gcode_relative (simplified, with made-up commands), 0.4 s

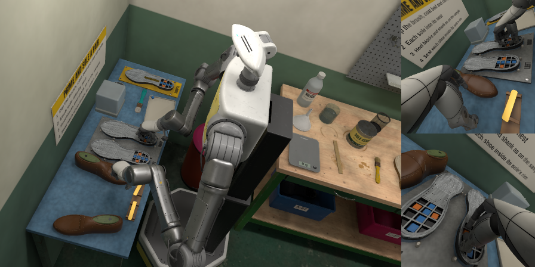R 370 -121 22, 0 0 -100, 99 -11 0, 2, tips 18 38 122, 19 65 124, 7 47 72, -10 45 65. L 393 173 103, -1 0 -100, -77 64 1, 45, tips 12 -9 132, 16 -93 134, 7 -47 80, -11 -43 71. Base. Camera 231 931 1439, -6 -64 -76, -95 -18 24

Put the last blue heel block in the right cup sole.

T1 G91 G1 X0.3 Y-0.6 Z9.4 A0.0 B0.0 C0.0 S3.7
T1 M100 (index) -0.9 0.4 -0.1
T1 M100 (middle) -1.0 -0.2 5.0
T1 M100 (ring) 0.0 -0.3 2.7
